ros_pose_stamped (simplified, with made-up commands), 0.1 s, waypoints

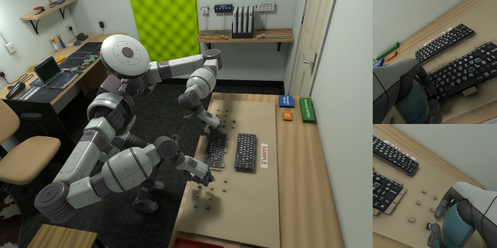R 594 -420 50, 0 -1 -100, 99 -12 0, 5, tips 24 40 134, 26 76 136, 9 55 92. L 597 -99 28, -7 -1 -100, -100 -6 7, 5, tips 24 -40 133, 26 -76 136, 8 -54 93. Camera 780 -1047 964, -24 72 -65, 97 21 -11
right_pose: {position: {x: 0.5936, y: -0.4201, z: 0.0499}, orientation: {x: 0.750, y: 0.662, z: -0.001, w: 0.003}}
right_gripper: {position: 0.0052}
right_thumb: {thumb_x: 0.0242, thumb_y: 0.0398, thumb_z: 0.1335}
right_index: {index_x: 0.0263, index_y: 0.0761, index_z: 0.1358}
right_middle: {middle_x: 0.0090, middle_y: 0.0546, middle_z: 0.0923}
left_pose: {position: {x: 0.5973, y: -0.0993, z: 0.0280}, orientation: {x: 0.728, y: -0.684, z: -0.022, w: 0.028}}
left_gripper: {position: 0.0052}
left_thumb: {thumb_x: 0.0238, thumb_y: -0.0397, thumb_z: 0.1331}
left_index: {index_x: 0.0264, index_y: -0.0763, index_z: 0.1359}
left_middle: {middle_x: 0.0085, middle_y: -0.0544, middle_z: 0.0926}

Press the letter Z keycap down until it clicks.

right_pose: {position: {x: 0.5936, y: -0.4201, z: 0.0447}, orientation: {x: 0.750, y: 0.661, z: -0.002, w: -0.001}}
right_gripper: {position: 0.0053}
right_thumb: {thumb_x: 0.0243, thumb_y: 0.0399, thumb_z: 0.1335}
right_index: {index_x: 0.0260, index_y: 0.0764, index_z: 0.1359}
right_middle: {middle_x: 0.0090, middle_y: 0.0544, middle_z: 0.0919}
left_pose: {position: {x: 0.5973, y: -0.0992, z: 0.0122}, orientation: {x: 0.728, y: -0.684, z: -0.021, w: 0.027}}
left_gripper: {position: 0.0047}
left_thumb: {thumb_x: 0.0239, thumb_y: -0.0401, thumb_z: 0.1331}
left_index: {index_x: 0.0258, index_y: -0.0763, index_z: 0.1358}
left_middle: {middle_x: 0.0089, middle_y: -0.0539, middle_z: 0.0923}
